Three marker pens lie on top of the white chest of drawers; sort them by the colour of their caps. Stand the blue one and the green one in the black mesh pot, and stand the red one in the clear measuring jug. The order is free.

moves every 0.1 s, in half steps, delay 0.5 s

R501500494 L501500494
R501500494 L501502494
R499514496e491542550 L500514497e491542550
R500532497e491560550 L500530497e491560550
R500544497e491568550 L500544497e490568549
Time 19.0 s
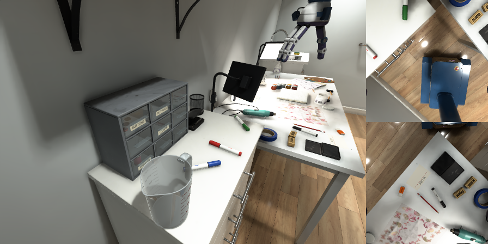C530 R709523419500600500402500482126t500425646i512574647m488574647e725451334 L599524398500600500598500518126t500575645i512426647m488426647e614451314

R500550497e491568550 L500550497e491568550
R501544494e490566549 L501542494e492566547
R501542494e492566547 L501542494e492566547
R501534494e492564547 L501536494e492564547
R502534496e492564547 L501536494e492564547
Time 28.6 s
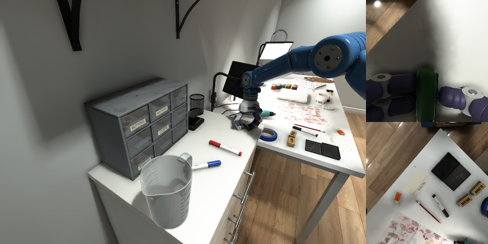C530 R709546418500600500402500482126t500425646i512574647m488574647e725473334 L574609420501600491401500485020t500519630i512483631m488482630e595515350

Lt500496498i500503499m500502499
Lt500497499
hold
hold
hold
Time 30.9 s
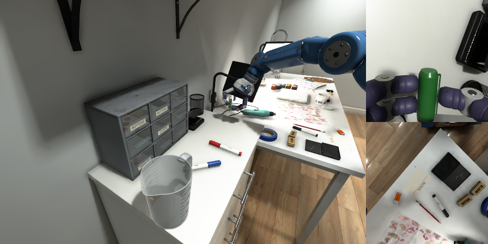C530 R709546418500600500402500482126t500425646i512574647m488574647e725473334 L552584437445583507422445529017t500519629i512485630m488484630e603513352

L450454526487542551500
L451460524481542550500
L452464522478540549500
L452464519478540549500
L454466518476540549500
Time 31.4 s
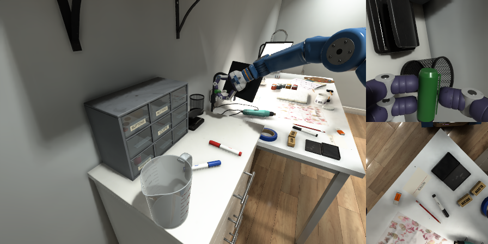C530 R709546418500600500402500482126t500425646i512574647m488574647e725473334 L537569450421553531472423558017t500519629i512485630m488484630e601512351

L456468514473538548500
L459472511470536548500t500498500m500503498
L463476506468534549500
L474486498471530542500
L483494490477524533500
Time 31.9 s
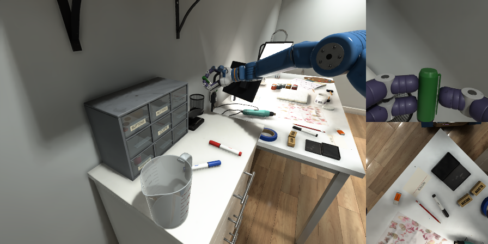C530 R709546418500600500402500482126t500425646i512574647m488574647e725473334 L523558460421524556531437571017t500519629i512485630m488484630e593515350

L491498484484514523500
L499502481490508514500
L505504479495504506500
hold
hold
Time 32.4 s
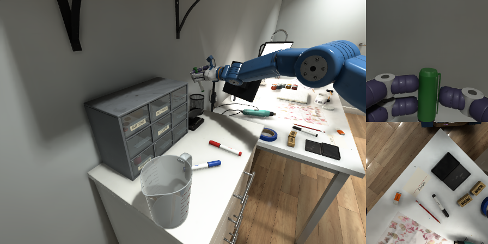C530 R709546418500600500402500482126t500425646i512574647m488574647e725473334 L514551467434512575572479566017t500519630i512485630m488485630e584520348

hold
hold
hold
L504500475
hold
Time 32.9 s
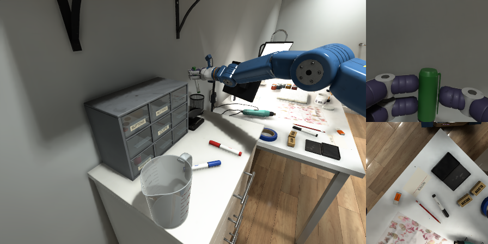C530 R709546418500600500402500482126t500425646i512574647m488574647e725473334 L513551468438511578577490563017t500519630i512485630m488485630e583521347

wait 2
L504512478
L504524478
L503544481
L503560483
L506572481501500502500i500502500m500501500
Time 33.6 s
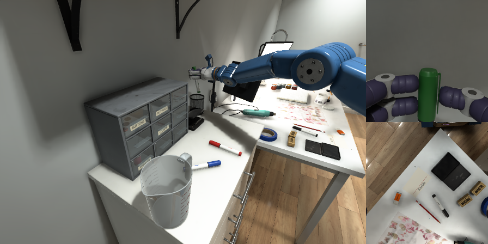C530 R709546418500600500402500482126t500425646i512574647m488574647e725473334 L513551468438511578577490563017t500519630i512485630m488485630e583520347

L508570480
L508560477
L507546475t500496498m500503499
L506532477
L504520478
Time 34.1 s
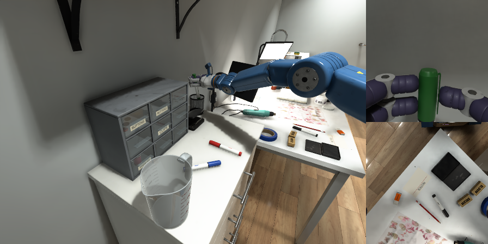C530 R709546418500600500402500482126t500425646i512574647m488574647e725473334 L514564468438510578577490563017t500519630i512485630m488485630e583528350

L502508479
L501502477t500498499m500502499
L501498477t500499500i500501500m500501500
Lt500501500i500499500m500499500
L502496479t500503500i500497500m500497500
